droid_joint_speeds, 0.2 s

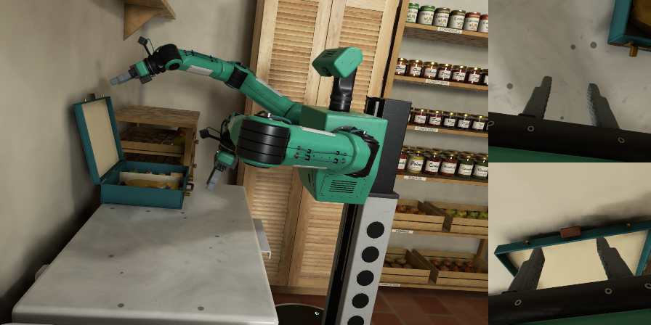R joints 119 22 -105 75 66 -59 64, 837 -112 402, 87 0 -50, 0 -100 0, 68. L joints 100 41 -96 131 76 -86 91, 478 126 124, 35 0 -94, 0 -100 0, 46. Torso joints 581. Base. Camera 499 1226 473, -11 -97 -24, -99 8 11

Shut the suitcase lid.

[-0.06, -0.04, 0.00, -0.10, -0.02, 0.05, -0.03, 0.38, 0.00, 0.00, 0.00, 0.00, 0.00, 0.00, 0.00, 0.58, 0.000, 0.000, 0.000, 0.00]
